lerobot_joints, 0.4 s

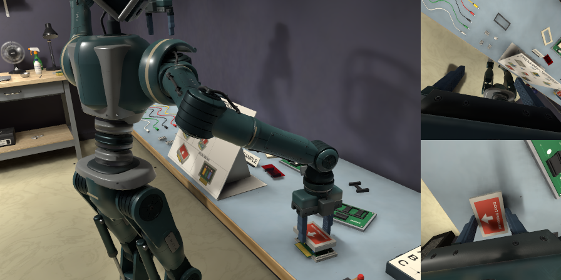R joints 96 129 -121 96 -96 65 88, 94 -632 39, 0 1 -100, 88 -48 0, 59. L joints 152 38 -119 97 -43 99 -129, 374 184 483, 0 0 -100, 0 -100 0, 110. Torso joints 473. Base. Camera -640 -963 585, 70 63 -35, 66 -75 -5
{"right_j1.pos": 95.8, "right_j2.pos": 128.8, "right_j3.pos": -120.8, "right_j4.pos": 95.8, "right_j5.pos": -95.9, "right_j6.pos": 64.6, "right_j7.pos": 87.9, "right_grip.pos": 54, "left_j1.pos": 152.2, "left_j2.pos": 37.5, "left_j3.pos": -118.8, "left_j4.pos": 97.4, "left_j5.pos": -42.6, "left_j6.pos": 98.9, "left_j7.pos": -128.9, "left_grip.pos": 100, "t1.pos": 472.6, "forward.pos": 0.0, "left.pos": 0.0, "turn_left.pos": 0.0}

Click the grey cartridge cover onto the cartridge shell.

{"right_j1.pos": 97.5, "right_j2.pos": 128.1, "right_j3.pos": -123.4, "right_j4.pos": 92.3, "right_j5.pos": -94.7, "right_j6.pos": 62.9, "right_j7.pos": 85.2, "right_grip.pos": 45, "left_j1.pos": 152.2, "left_j2.pos": 37.5, "left_j3.pos": -118.8, "left_j4.pos": 97.3, "left_j5.pos": -42.5, "left_j6.pos": 99.0, "left_j7.pos": -128.9, "left_grip.pos": 100, "t1.pos": 471.7, "forward.pos": 0.0, "left.pos": 0.0, "turn_left.pos": 0.0}
